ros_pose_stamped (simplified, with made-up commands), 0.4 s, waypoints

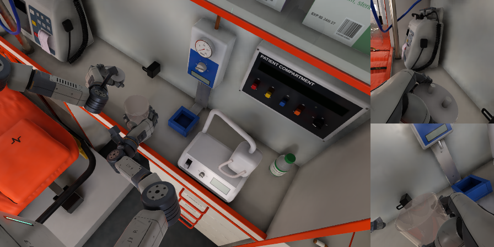R 536 164 66, 51 77 -37, 84 -54 5, 78, tips 15 1 125, 21 95 125, 4 93 125, -13 91 122, -27 93 108. L 574 327 118, 70 9 -71, -4 -99 -16, 93, tips 14 6 124, 21 -103 125, 4 -101 126, -12 -90 122, -28 -96 107. Camera 218 -222 858, 43 24 -87, 59 -80 7
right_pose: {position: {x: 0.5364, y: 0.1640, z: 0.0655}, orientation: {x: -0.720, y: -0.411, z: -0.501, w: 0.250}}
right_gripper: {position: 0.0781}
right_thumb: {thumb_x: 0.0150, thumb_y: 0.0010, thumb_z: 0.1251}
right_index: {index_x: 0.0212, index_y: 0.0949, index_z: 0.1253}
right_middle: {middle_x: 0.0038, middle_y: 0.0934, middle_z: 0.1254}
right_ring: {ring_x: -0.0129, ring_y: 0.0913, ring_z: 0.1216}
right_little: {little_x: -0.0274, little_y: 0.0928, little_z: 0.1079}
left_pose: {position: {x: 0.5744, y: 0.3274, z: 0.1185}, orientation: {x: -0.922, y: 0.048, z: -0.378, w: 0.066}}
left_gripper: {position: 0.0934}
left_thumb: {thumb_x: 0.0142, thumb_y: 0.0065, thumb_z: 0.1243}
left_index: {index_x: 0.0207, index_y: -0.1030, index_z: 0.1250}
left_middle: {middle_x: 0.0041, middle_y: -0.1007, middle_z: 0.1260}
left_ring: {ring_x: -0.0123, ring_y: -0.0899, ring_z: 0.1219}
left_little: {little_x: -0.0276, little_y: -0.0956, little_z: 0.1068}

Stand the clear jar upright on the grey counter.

right_pose: {position: {x: 0.5364, y: 0.1640, z: 0.0665}, orientation: {x: -0.719, y: -0.411, z: -0.501, w: 0.250}}
right_gripper: {position: 0.0634}
right_thumb: {thumb_x: 0.0179, thumb_y: 0.0429, thumb_z: 0.1200}
right_index: {index_x: 0.0201, index_y: 0.0714, index_z: 0.1257}
right_middle: {middle_x: 0.0040, middle_y: 0.0828, middle_z: 0.1244}
right_ring: {ring_x: -0.0119, ring_y: 0.0866, ring_z: 0.1217}
right_little: {little_x: -0.0274, little_y: 0.0928, little_z: 0.1081}
left_pose: {position: {x: 0.5800, y: 0.3295, z: 0.0445}, orientation: {x: -0.929, y: 0.024, z: -0.360, w: 0.086}}
left_gripper: {position: 0.0785}
left_thumb: {thumb_x: 0.0157, thumb_y: -0.0296, thumb_z: 0.1263}
left_index: {index_x: 0.0188, index_y: -0.0738, index_z: 0.1288}
left_middle: {middle_x: 0.0063, middle_y: -0.0818, middle_z: 0.1250}
left_ring: {ring_x: -0.0123, ring_y: -0.0887, ring_z: 0.1220}
left_little: {little_x: -0.0276, little_y: -0.0955, little_z: 0.1069}
